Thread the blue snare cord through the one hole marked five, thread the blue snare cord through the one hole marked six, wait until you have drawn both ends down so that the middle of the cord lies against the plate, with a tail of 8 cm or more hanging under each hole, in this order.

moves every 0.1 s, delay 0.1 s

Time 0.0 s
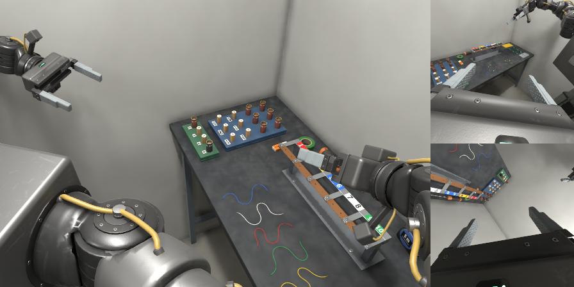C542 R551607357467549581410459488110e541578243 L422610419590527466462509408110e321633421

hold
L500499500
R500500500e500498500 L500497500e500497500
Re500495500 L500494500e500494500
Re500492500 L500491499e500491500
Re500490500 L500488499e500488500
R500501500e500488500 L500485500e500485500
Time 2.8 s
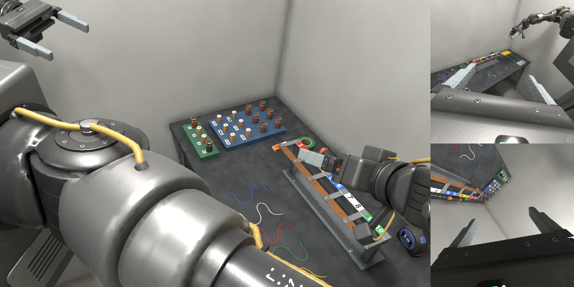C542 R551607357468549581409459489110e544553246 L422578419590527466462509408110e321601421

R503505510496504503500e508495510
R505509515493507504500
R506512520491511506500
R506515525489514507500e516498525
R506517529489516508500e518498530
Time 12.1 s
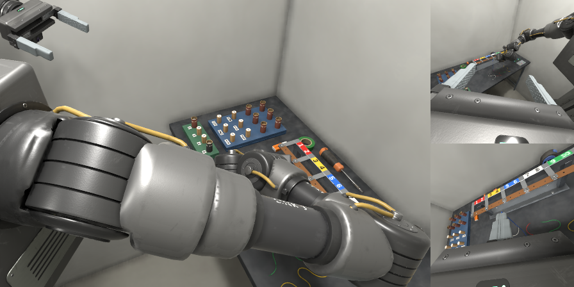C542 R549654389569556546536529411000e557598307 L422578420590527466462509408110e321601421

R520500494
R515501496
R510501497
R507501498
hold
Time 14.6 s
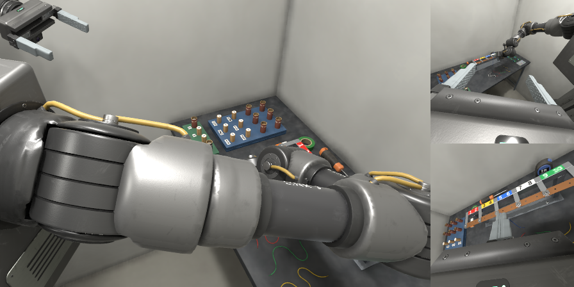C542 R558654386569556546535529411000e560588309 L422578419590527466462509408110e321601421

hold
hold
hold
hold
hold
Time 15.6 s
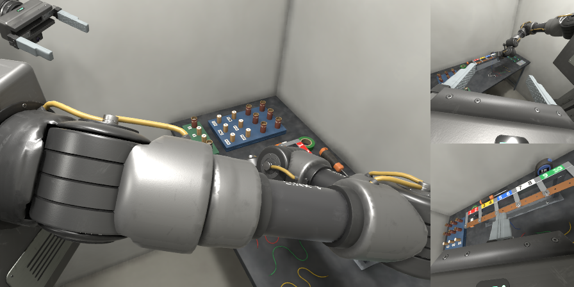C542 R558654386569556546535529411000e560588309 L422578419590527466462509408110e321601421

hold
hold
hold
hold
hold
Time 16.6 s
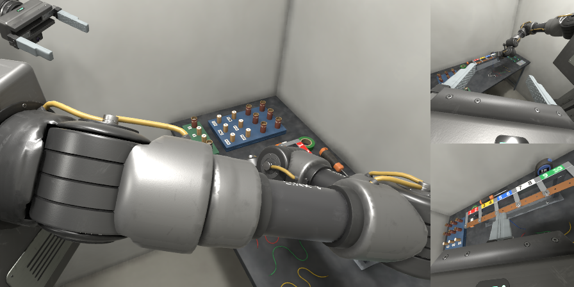C542 R558654386569556546535529411000e560588309 L422578419590527466462509408110e321601421

hold
hold
hold
hold
hold
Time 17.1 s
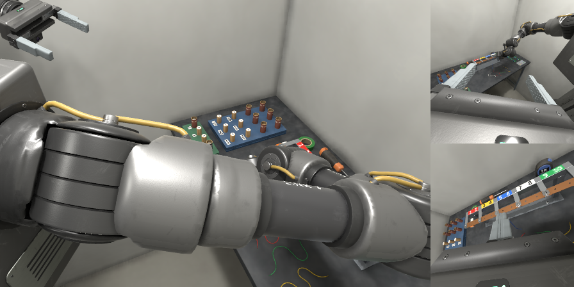C542 R558654386569556546535529411000e560588309 L422578419590527466462509408110e321601421

hold
hold
hold
hold
hold
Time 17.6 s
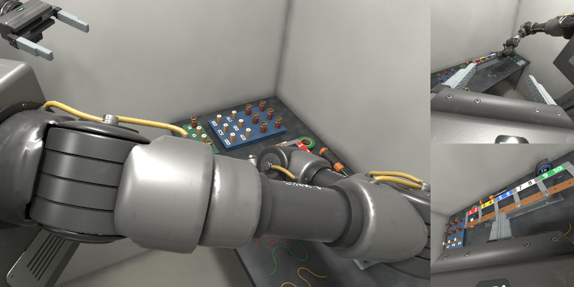C542 R558654386569556546535529411000e560588309 L422578419590527466462509408110e321601421

hold
hold
hold
hold
hold
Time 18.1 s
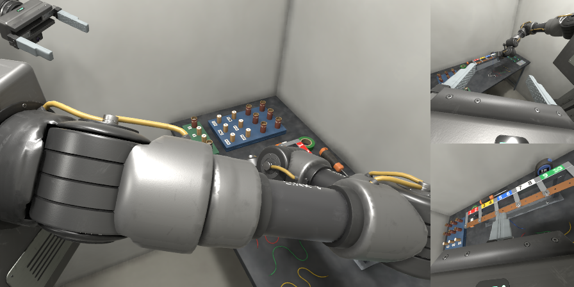C542 R558654386569556546535529411000e560588309 L422578419590527466462509408110e321601421

hold
hold
hold
hold
hold
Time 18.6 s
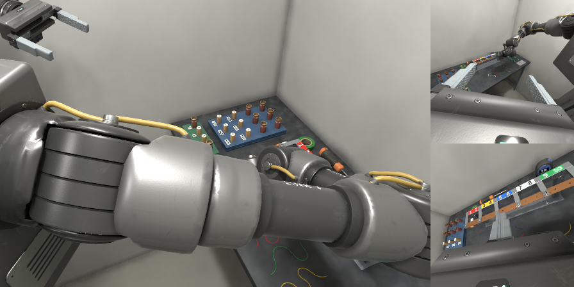C542 R558654386569556546535529411000e560588309 L422578419590527466462509408110e321601421

hold
hold
hold
hold
hold
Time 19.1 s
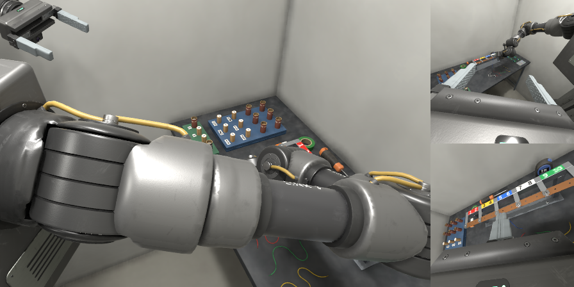C542 R558654386569556546535529411000e560588309 L422578419590527466462509408110e321601421

hold
hold
hold
hold
hold
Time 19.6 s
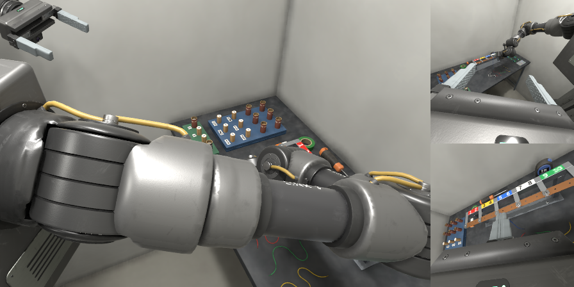C542 R558654386569556546535529411000e560588309 L422578419590527466462509408110e321601421

hold
hold
hold
L505504500500499501500e498498501
L511509501500498502500e497495502
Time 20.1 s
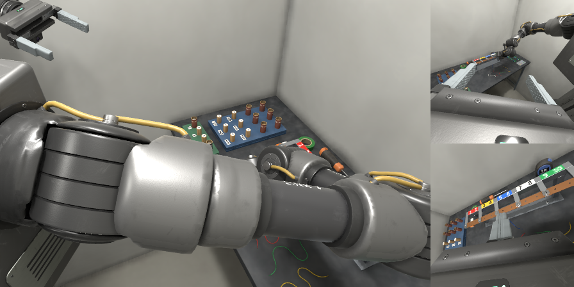C542 R558654386569556546535529411000e560588309 L422578419590527466462509408110e321600421

L522517503500497503500e500493503
L532525505500495505500e511497504
L541533506499494506500
L547537507499493507500
L550539507500492507500
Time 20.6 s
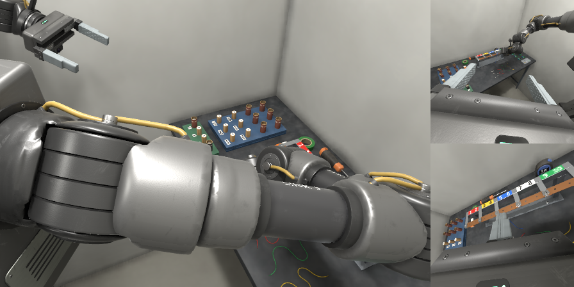C542 R557654386569556546535529411000e560588309 L434588421590533471467506406110e325600422

L550540507500492507500
L549540506500491507500
L549540506500491507500
L549540507500491507500
L549540507500492507500
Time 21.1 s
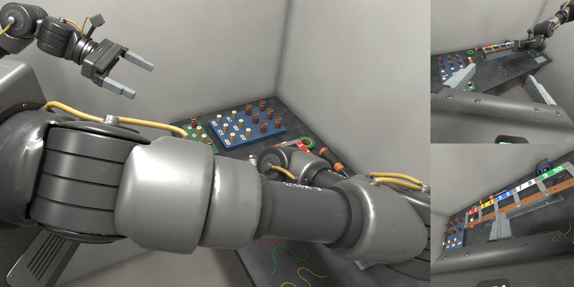C542 R558654386569556546535529411000e560588309 L462610425588545484481502402110e350606421

L549540507500491507500
L549539507500491507500
L548539507500491506500
L548538507500491506500
L546538506500491506500
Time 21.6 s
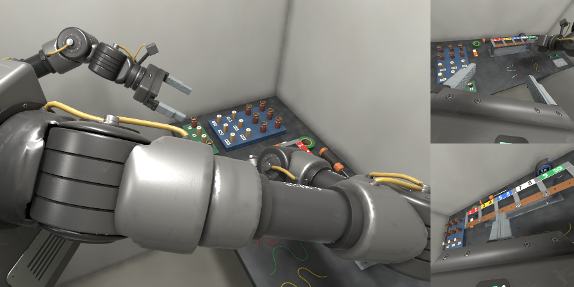C542 R558654386569556546535529411000e560588309 L486630428584554495495499400110e373607416

L543535505500491506500
L538531505501492505500
L532525505501493504500
L525520504501495503500
L519515503500496502500
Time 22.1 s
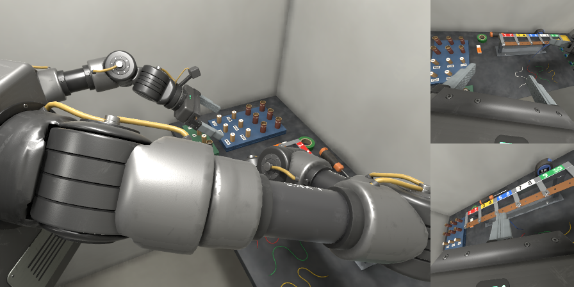C542 R558654386569556546535529411000e560588309 L506646431578562505507500400110e393603407

L514511502500497501500
L509507501500498501500
hold
hold
hold
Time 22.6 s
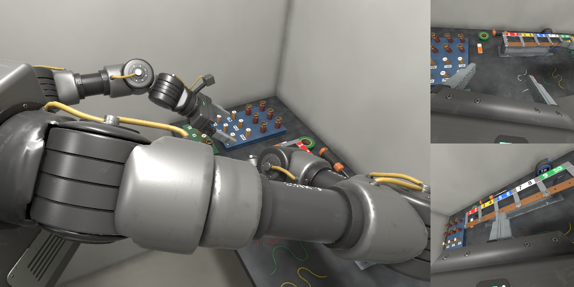C542 R558654386569556546535529411000e560588309 L511650431577563508510500401110e399600404

hold
hold
hold
hold
R507501503496497499500
R513503507492495499500e501502494
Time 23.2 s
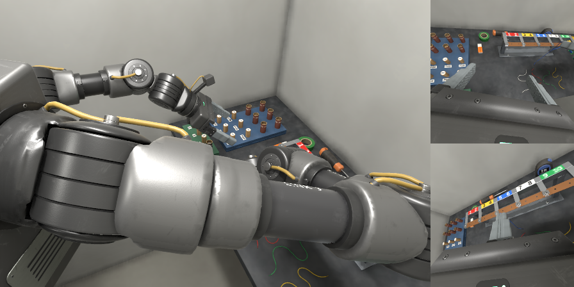C542 R558654386569556546536529411000e561588309 L511650431577563508510500401110e399600404

R518504509490493499500e498505489
R518505508490493499500e498507491
R517503507492495499500
R515504506494496499500
R513505505
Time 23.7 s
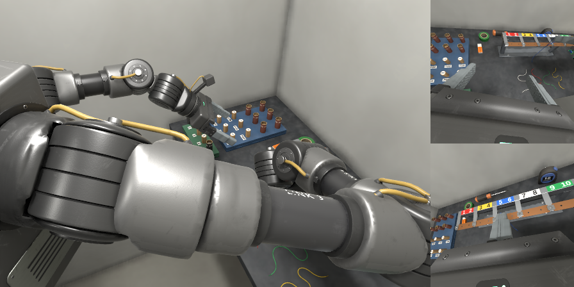C542 R566656390565562543545514412000e560590307 L511650431577563508510500401110e399601404

R511504504499499500500
R507502502
hold
hold
hold
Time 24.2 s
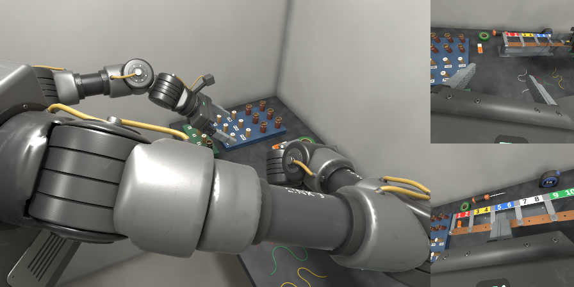C542 R570658392565563543546512412000e560588306 L511650431577563508510500401110e399601404

hold
hold
R500501500
R500502500
R500503500
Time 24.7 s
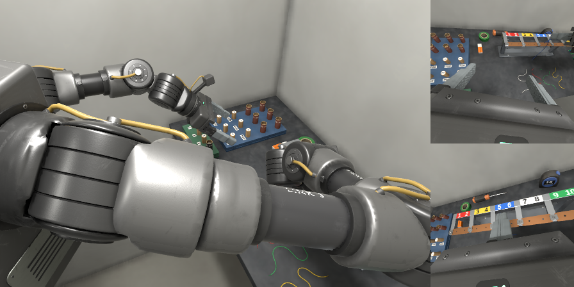C542 R571658392565563543546512412000e560589306 L511650431577563508510500401110e399601404

R499503501
R499504501
R499504501
R500504502
R500504503
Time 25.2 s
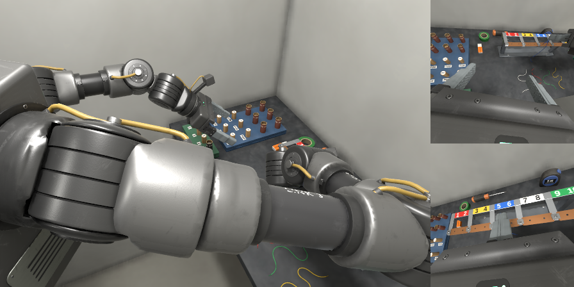C542 R570660392565563543546512412000e560589307 L511650431577563508510500401110e399601404

R500506503
R499507501
R499505500
R499502500
hold
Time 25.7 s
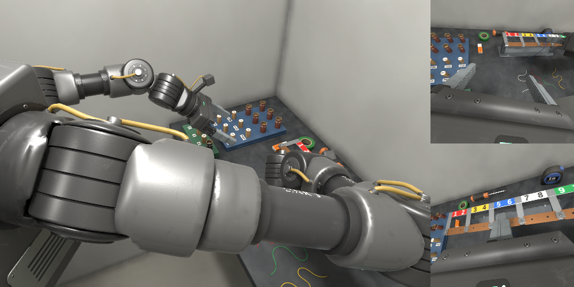C542 R570663393565563543546512412000e560591307 L511650431577563508510500401110e399601404

hold
hold
hold
hold
hold
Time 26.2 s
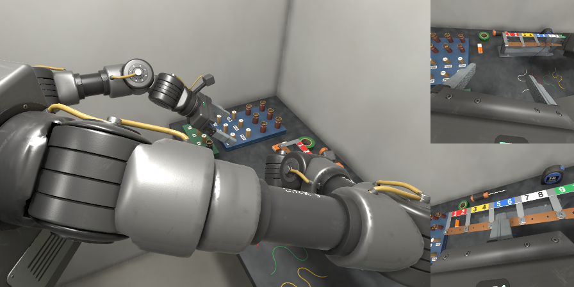C542 R570663393565563543546512412000e560591307 L511650431577563508510500401110e399601404

R498500503502500496500e500498505
R497501505504499492500
R496502505505499490500
R498502503505499490500
R499501503505499490500
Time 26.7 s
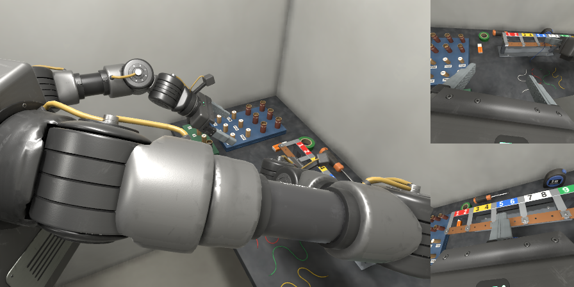C542 R569664395570554547548512413000e559591314 L511650431577563508510500401110e399600404

R499501503505500490500
R499501503505500489500
R500499502505499489519e481508556
R500498502504499492500
hold
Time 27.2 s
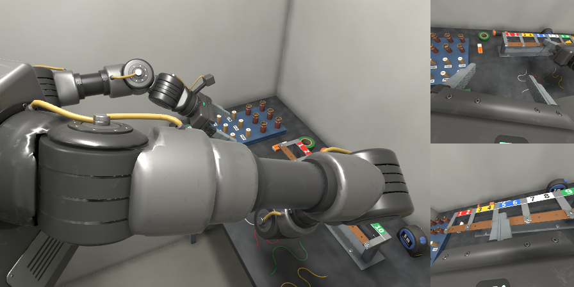C542 R569664395577538552552510415003e553593335 L511650431577563508510500401110e399600404

hold
R501500499
hold
hold
hold
